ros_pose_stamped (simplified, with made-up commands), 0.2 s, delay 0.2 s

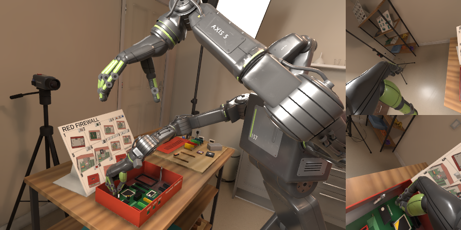R 598 -137 52, 0 2 -100, 98 -22 0, 0, tips 14 43 123, 23 48 125, 6 51 124, -10 43 56, -22 42 51. L 577 120 479, 0 0 -100, -100 0 0, 96, tips 15 12 123, 21 -106 124, 4 -106 125, -13 -107 122, -28 -104 102. Base. Camera 609 606 568, -26 -93 -25, -97 24 11
right_pose: {position: {x: 0.5982, y: -0.1365, z: 0.0524}, orientation: {x: -0.780, y: -0.626, z: -0.004, w: 0.007}}
right_gripper: {position: 0.0000}
right_thumb: {thumb_x: 0.0140, thumb_y: 0.0431, thumb_z: 0.1229}
right_index: {index_x: 0.0228, index_y: 0.0484, index_z: 0.1250}
right_middle: {middle_x: 0.0064, middle_y: 0.0505, middle_z: 0.1242}
right_ring: {ring_x: -0.0100, ring_y: 0.0434, ring_z: 0.0556}
right_little: {little_x: -0.0217, little_y: 0.0418, little_z: 0.0507}
left_pose: {position: {x: 0.5770, y: 0.1203, z: 0.4786}, orientation: {x: -0.707, y: 0.707, z: 0.001, w: 0.000}}
left_gripper: {position: 0.0960}
left_thumb: {thumb_x: 0.0151, thumb_y: 0.0120, thumb_z: 0.1231}
left_index: {index_x: 0.0211, index_y: -0.1056, index_z: 0.1242}
left_middle: {middle_x: 0.0040, middle_y: -0.1062, middle_z: 0.1253}
left_ring: {ring_x: -0.0125, ring_y: -0.1069, ring_z: 0.1215}
left_little: {little_x: -0.0281, little_y: -0.1044, little_z: 0.1022}
base: {forward: 0.0000, left: 0.0000, turn_left: 0.000}

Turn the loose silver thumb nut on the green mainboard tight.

right_pose: {position: {x: 0.5993, y: -0.1341, z: 0.0442}, orientation: {x: -0.976, y: -0.219, z: 0.002, w: 0.002}}
right_thumb: {thumb_x: 0.0160, thumb_y: 0.0510, thumb_z: 0.1204}
right_index: {index_x: 0.0220, index_y: 0.0452, index_z: 0.1232}
right_middle: {middle_x: 0.0060, middle_y: 0.0465, middle_z: 0.1222}
right_ring: {ring_x: -0.0104, ring_y: 0.0430, ring_z: 0.0556}
right_little: {little_x: -0.0213, little_y: 0.0418, little_z: 0.0506}
left_pose: {position: {x: 0.5779, y: 0.1216, z: 0.4780}, orientation: {x: -0.707, y: 0.707, z: 0.001, w: -0.001}}
base: {forward: -0.0002, left: 0.0001, turn_left: 0.000}
